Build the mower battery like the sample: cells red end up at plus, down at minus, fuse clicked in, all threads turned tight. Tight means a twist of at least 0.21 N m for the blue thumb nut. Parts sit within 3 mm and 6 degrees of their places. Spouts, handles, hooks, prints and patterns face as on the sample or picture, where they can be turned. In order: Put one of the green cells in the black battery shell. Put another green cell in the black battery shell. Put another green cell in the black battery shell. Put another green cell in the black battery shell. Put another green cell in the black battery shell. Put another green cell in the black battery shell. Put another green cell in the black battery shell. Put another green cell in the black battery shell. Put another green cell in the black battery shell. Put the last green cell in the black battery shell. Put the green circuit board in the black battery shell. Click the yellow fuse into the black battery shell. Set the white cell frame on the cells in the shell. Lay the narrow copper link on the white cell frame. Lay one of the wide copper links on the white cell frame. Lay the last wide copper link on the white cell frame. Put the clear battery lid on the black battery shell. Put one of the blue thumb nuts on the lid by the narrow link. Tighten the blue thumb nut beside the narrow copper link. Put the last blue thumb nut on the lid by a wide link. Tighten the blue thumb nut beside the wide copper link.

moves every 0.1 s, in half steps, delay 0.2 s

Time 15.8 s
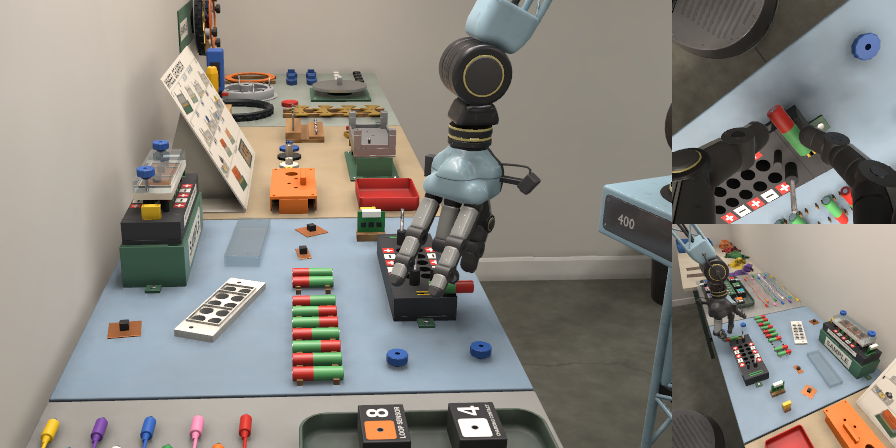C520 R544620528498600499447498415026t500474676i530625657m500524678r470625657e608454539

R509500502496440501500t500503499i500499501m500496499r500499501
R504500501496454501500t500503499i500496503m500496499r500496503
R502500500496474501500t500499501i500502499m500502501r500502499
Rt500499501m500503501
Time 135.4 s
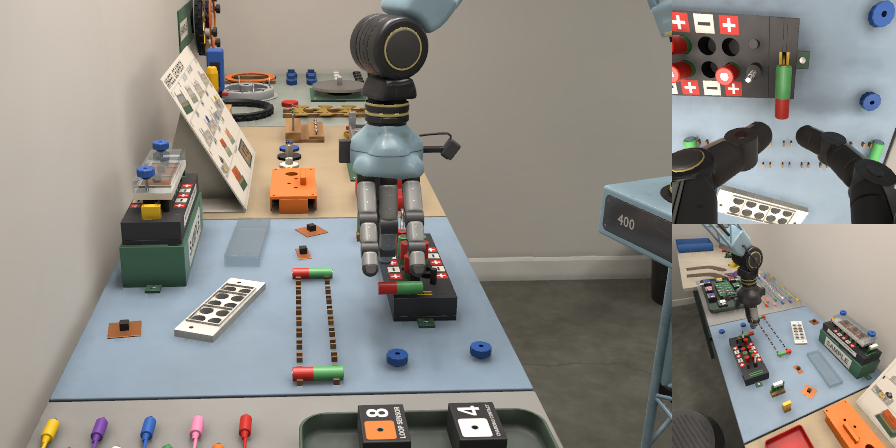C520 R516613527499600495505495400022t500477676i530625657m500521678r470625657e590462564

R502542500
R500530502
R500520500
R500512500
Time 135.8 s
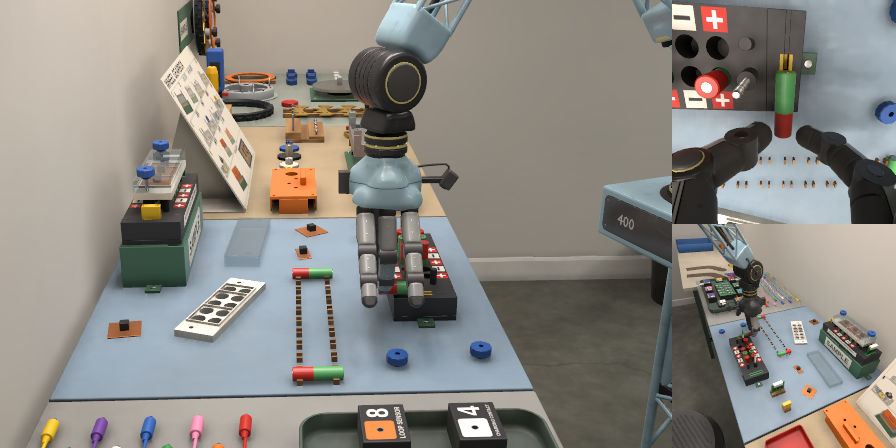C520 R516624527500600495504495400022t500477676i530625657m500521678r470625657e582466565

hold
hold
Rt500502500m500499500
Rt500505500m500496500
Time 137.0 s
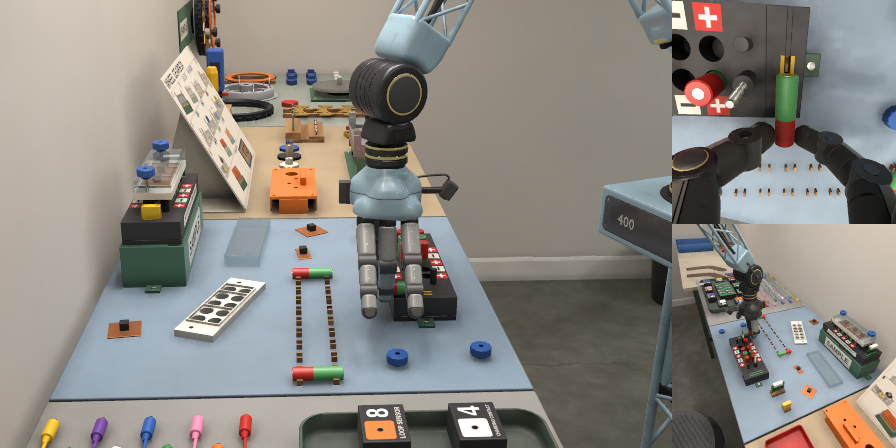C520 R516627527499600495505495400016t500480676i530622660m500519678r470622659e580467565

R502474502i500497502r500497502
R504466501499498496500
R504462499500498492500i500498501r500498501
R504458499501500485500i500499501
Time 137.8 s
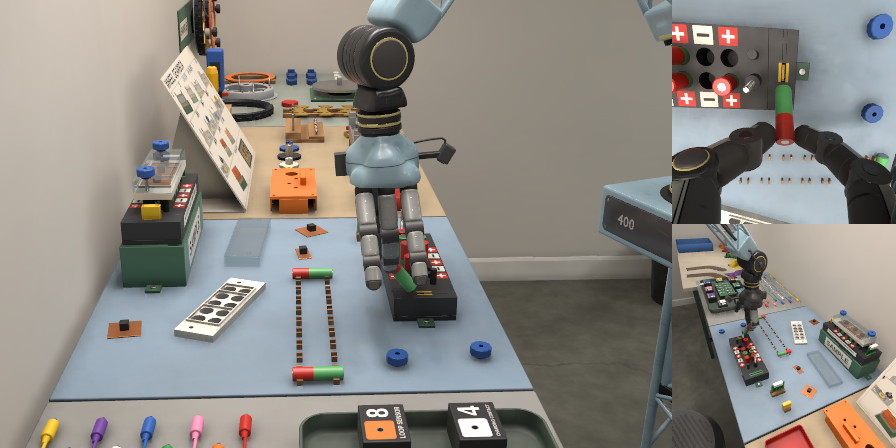C520 R518614527510599495504495400015t500481676i530616664m500519678r470616664e586464566

R502482500500500484500
R500492500
hold
hold
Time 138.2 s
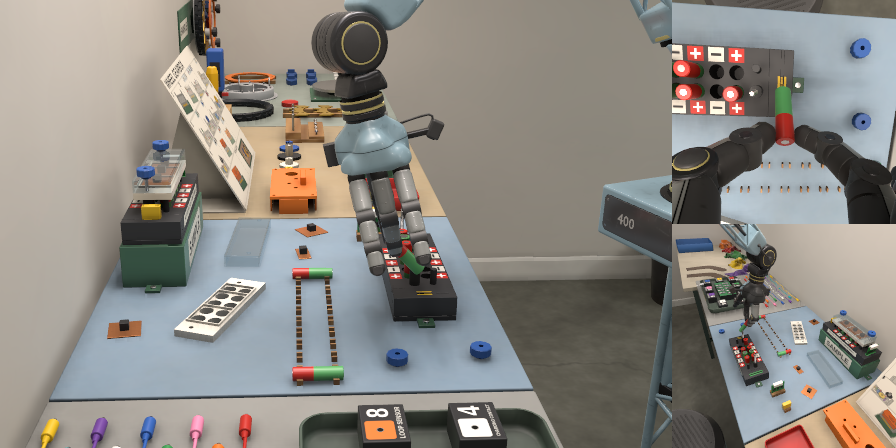C520 R519609527523597495504494400015t500481676i530616664m500519678r470616664e582466568

hold
R502496500500510502500t500503499m500494498
R506492501501522506500t500505498i500497502m500490496r500495504
R512486499503540512500t500506498i500494504r500493505
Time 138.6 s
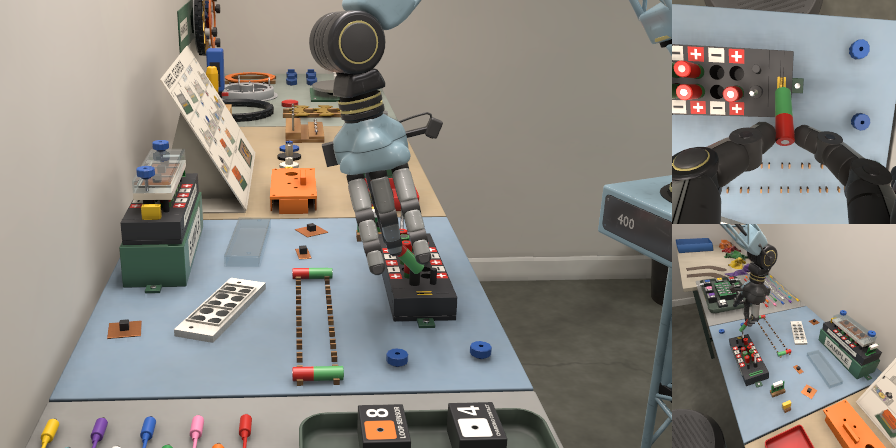C520 R519609527523597495504494400015t500481676i530616664m500519678r470616664e582466568

R516480498502556516500i500492505r500492505
R520476499504568519500i500492505r500492505
R523476503507572521500i500492505r500492505
R526480504511574520500i500492505r500492505
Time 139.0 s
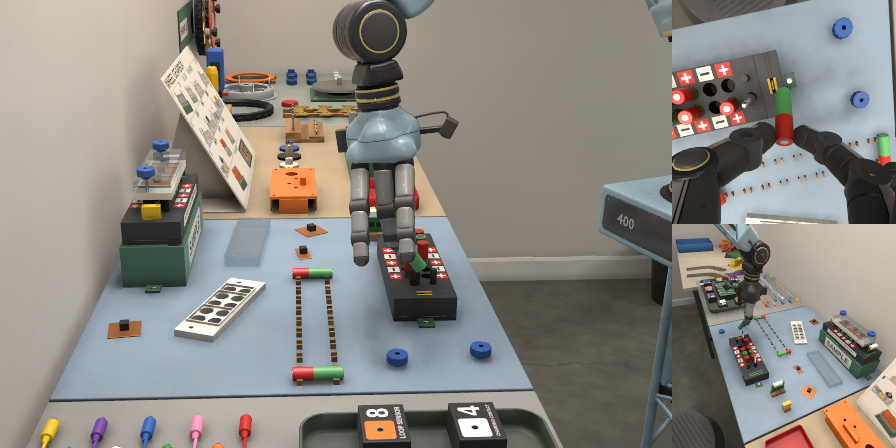C520 R521606527513599491473495404014t500481676i530610668m500518678r470609669e591461565

R526482506512572518500i500492505r500492504
R523484509512568516500i500494503r500493504
R521488510513562513500r500494503
R519492510515558511500
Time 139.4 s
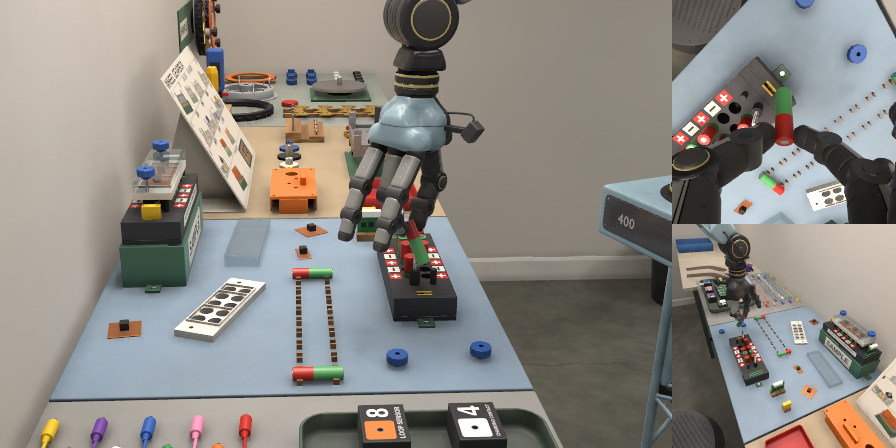C520 R525602528496600496430494429014t500481676i530601674m500518678r470600674e608454554

R517494511516556509500i500497501
R515494511516556507500
R515496513515556505500
R516498515517556504500
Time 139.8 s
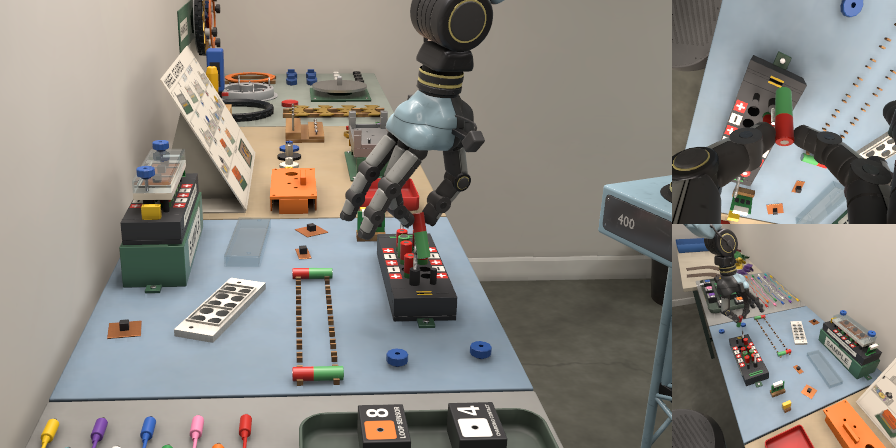C520 R529600530489599509408493462014t500481676i530597675m500518678r470595676e616452547

R514500515519558502500
R512502518520564499500
R511504520520570497500
R507508523521572495500e433518503
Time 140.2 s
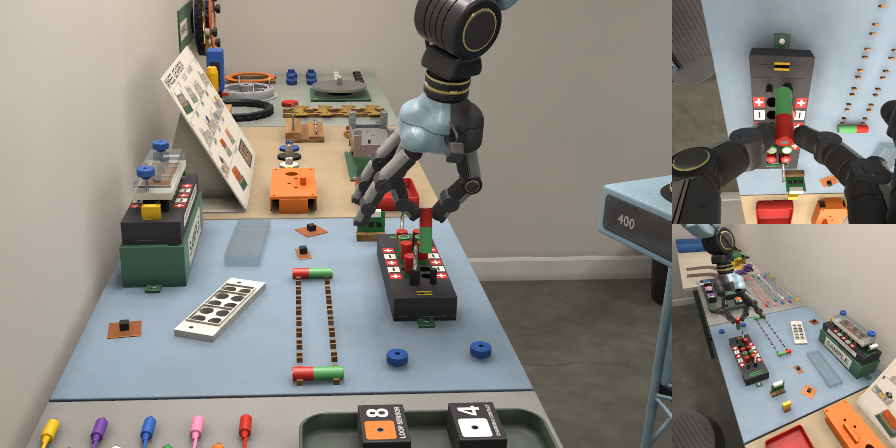C520 R532600534494597524400493500014t500481676i530596676m500518678r470595676e615452544

R505512523521574493500
R500518525521572491500
R497522521518568490500
R495528515514552489500
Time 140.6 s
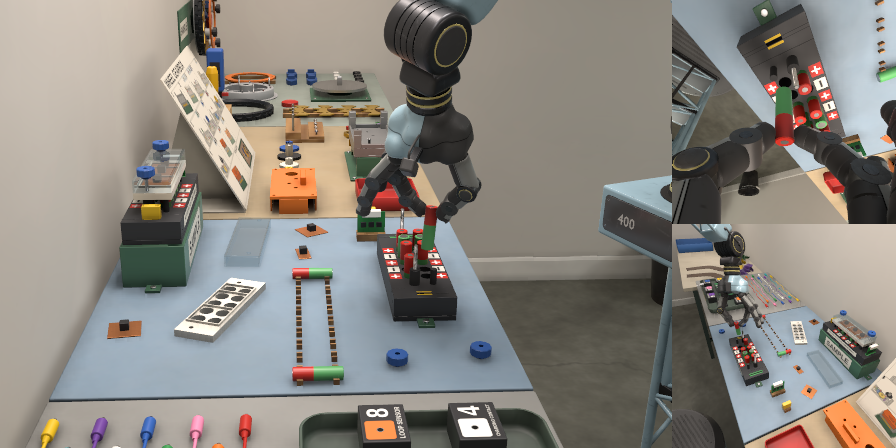C520 R534602539512593536413493548014t500481676i530596676m500518678r470595676e603455544

R494534512508538492500
R497540507505520495500
R498540502
R500532500500500500500
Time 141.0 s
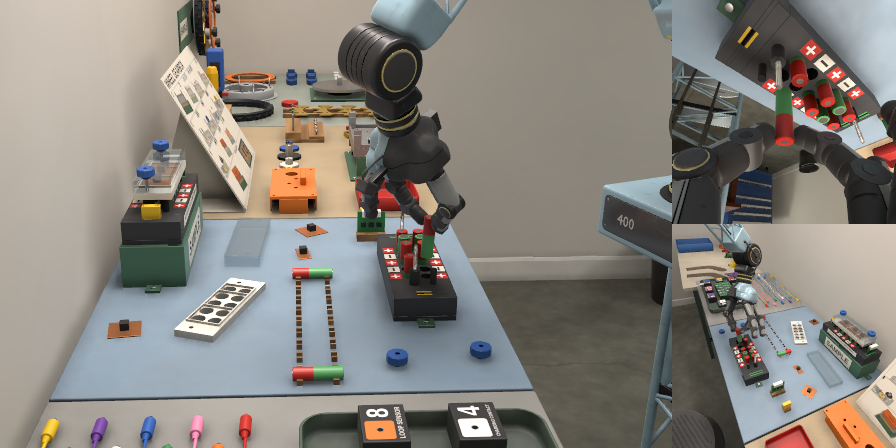C520 R533608542531588536433493574014t500481676i530596676m500518678r470595676e587461545

R500522500
hold
hold
hold
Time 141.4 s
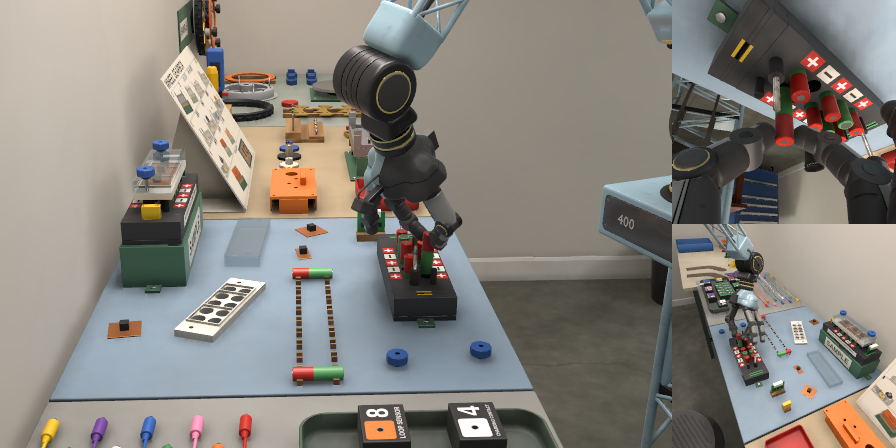C520 R533614542532588536434493575014t500481676i530596676m500518678r470595676e581464544

hold
R500500500500500498500
R500502500
R498504498501500496500
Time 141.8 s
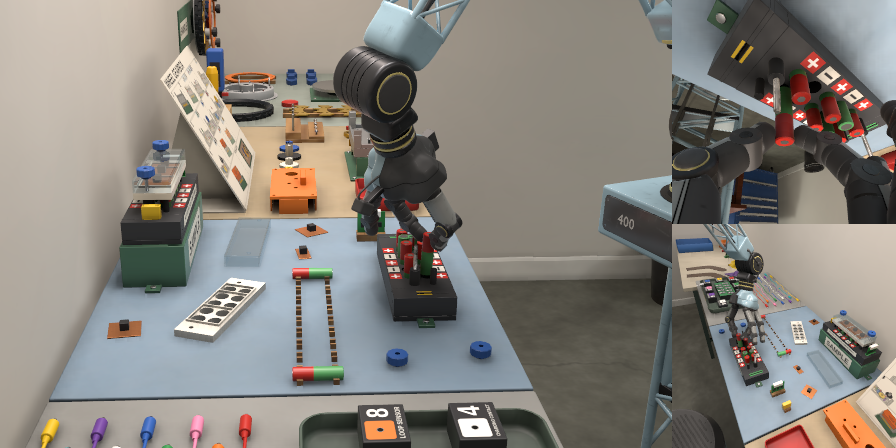C520 R533614542532588536434493575014t500481676i530596676m500518678r470595676e581465544

R498506498501500494500
R498510498
R498510500e485508507
R500510500
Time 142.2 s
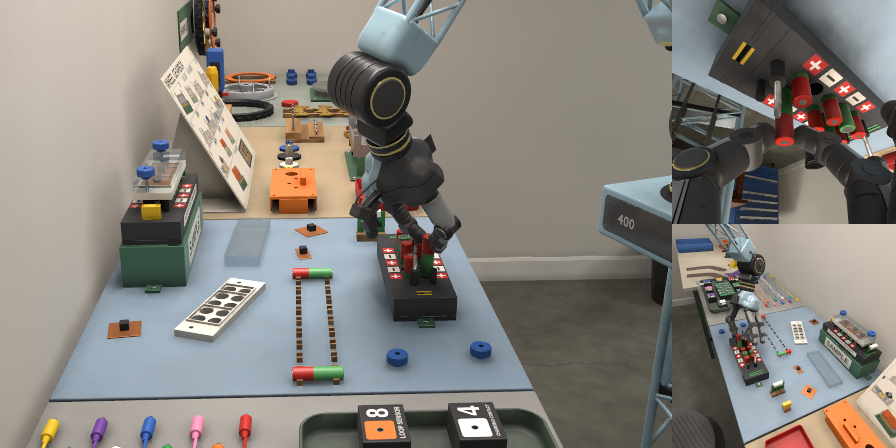C520 R533615542535587536434495575014t500481676i530596676m500518678r470595676e579466544

R500508500
hold
hold
hold
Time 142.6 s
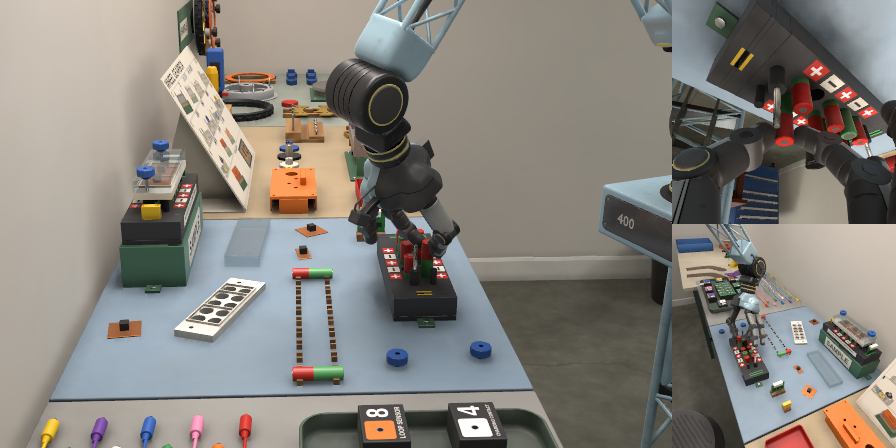C520 R533617542535587536434496575014t500481676i530596676m500518678r470595676e576467545

R500508502
R500516502
R500522500
R500520500t500504499i500499500m500493498
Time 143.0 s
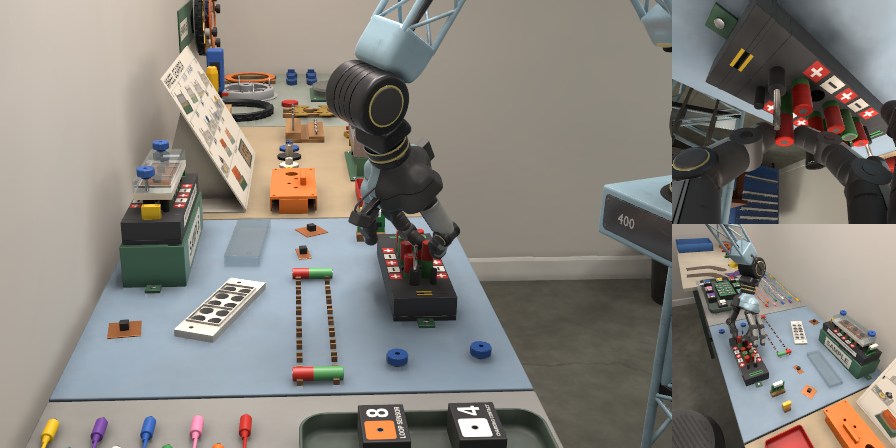C520 R533618542535587536434495575014t500481676i530596676m500518678r470595676e576467545

R500512500t500501499m500498499
Rt500499500i500501500m500501500
Ri500501500
Rt500499500m500501500
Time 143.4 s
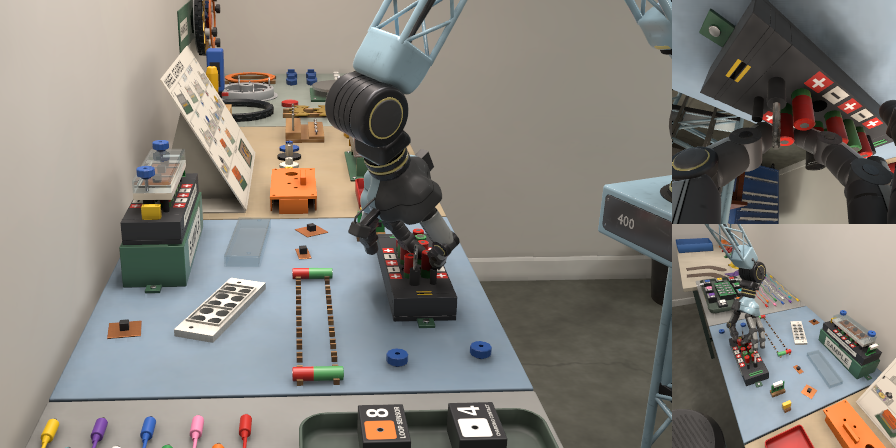C520 R533621542535587536434495575015t500480676i530594676m500518678r470595676e573469545

Rt500499500
Rt500498500m500501500
hold
R500498500i500502499r500502499
R500484500t500499500i500515492r500515492
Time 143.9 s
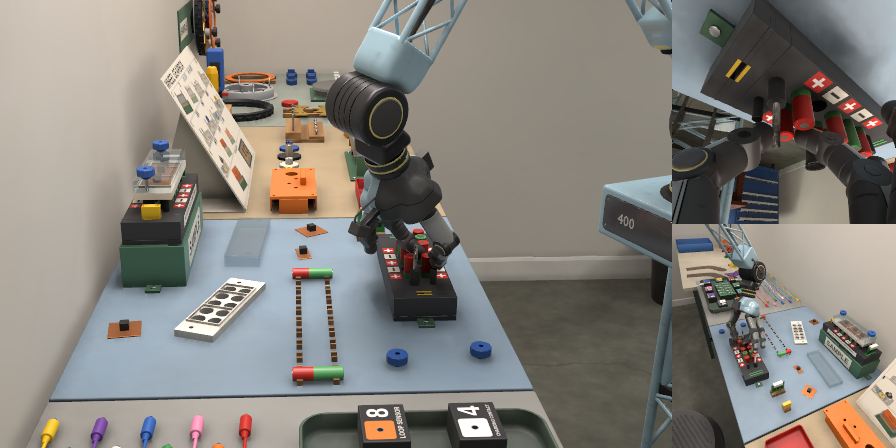C520 R533621542535587536434495575018t500478676i530596676m500520678r470595676e573469545

R498472500500498500500i500519489r500517491
R485468506497490503500t500499500i500522486r500516490
R467476516492480508500t500499500i500514489m500501500r500514490
R439480530485464514500t500495500i500510492m500505500r500512491
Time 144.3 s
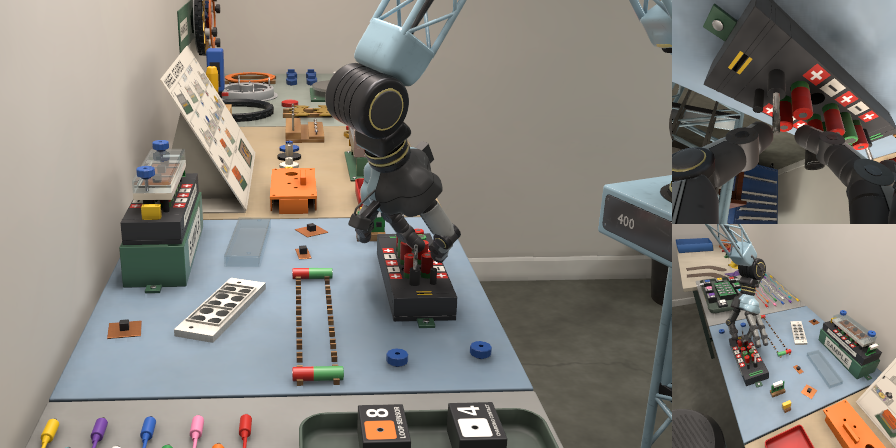C520 R533617542534587536433496574020t500477676i530610668m500520678r470609669e575468545

R415484542477452518500t500492500i500505496m500508500r500510492
R396492549471442517500t500489500m500511500r500506495
R391504552467438516500t500488500i500505496m500512500e507502568
R397520552466440514500t500488500m500512500e490514580
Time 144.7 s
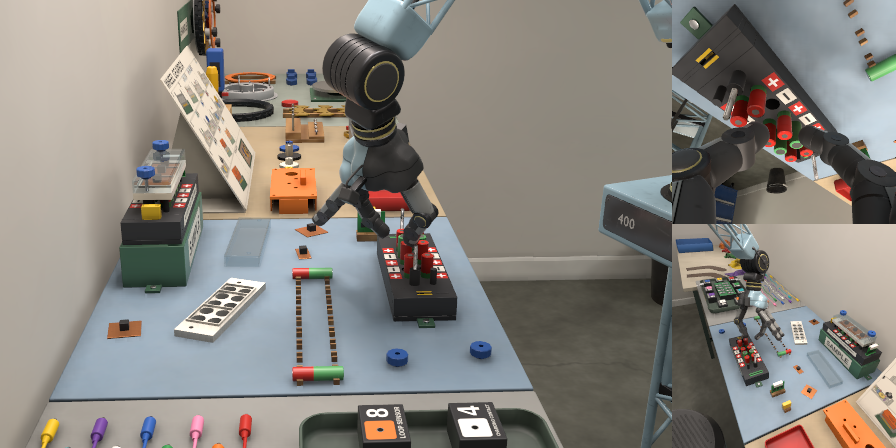C520 R519613548517593532416496555030t500472676i530622660m500526678r470622659e581464549

R406532548468444512500t500488500m500512500e476526590
R419546541469450509500t500487500m500512500e464540594
R431558532473454506500t500489500i500502498m500510500e457550598
R451556526478464503500e460550585
